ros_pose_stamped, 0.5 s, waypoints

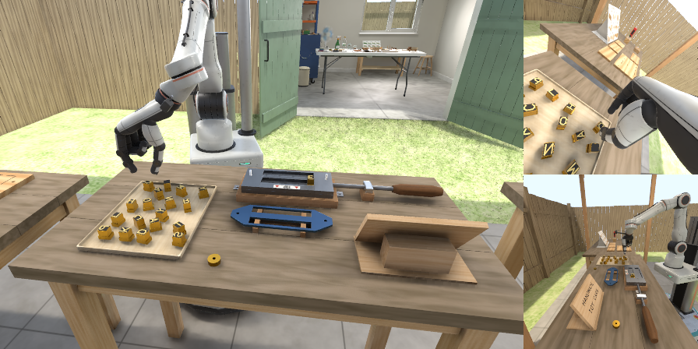R 468 -217 929, 0 -5 -100, -26 -96 5, 21, tips 21 37 176, 21 97 178, 9 62 105, -14 57 94, -30 55 85. Base. Camera 1246 -39 1294, -86 17 -47, 20 98 -1
pose: {position: {x: 0.4683, y: -0.2169, z: 0.9290}, orientation: {x: 0.991, y: -0.131, z: 0.004, w: 0.027}}
gripper: {position: 0.0213}
thumb: {thumb_x: 0.0211, thumb_y: 0.0365, thumb_z: 0.1765}
index: {index_x: 0.0212, index_y: 0.0965, index_z: 0.1784}
middle: {middle_x: 0.0092, middle_y: 0.0618, middle_z: 0.1054}
ring: {ring_x: -0.0140, ring_y: 0.0572, ring_z: 0.0939}
little: {little_x: -0.0301, little_y: 0.0554, little_z: 0.0847}
base: {forward: 0.0000, left: 0.0000, turn_left: 0.000}

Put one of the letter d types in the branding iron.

pose: {position: {x: 0.4682, y: -0.2163, z: 0.9199}, orientation: {x: 0.956, y: -0.293, z: -0.007, w: 0.026}}
thumb: {thumb_x: 0.0213, thumb_y: 0.0365, thumb_z: 0.1765}
index: {index_x: 0.0210, index_y: 0.0961, index_z: 0.1784}
middle: {middle_x: 0.0091, middle_y: 0.0619, middle_z: 0.1053}
ring: {ring_x: -0.0140, ring_y: 0.0573, ring_z: 0.0940}
little: {little_x: -0.0301, little_y: 0.0559, little_z: 0.0841}
base: {forward: 0.0000, left: 0.0001, turn_left: 0.000}
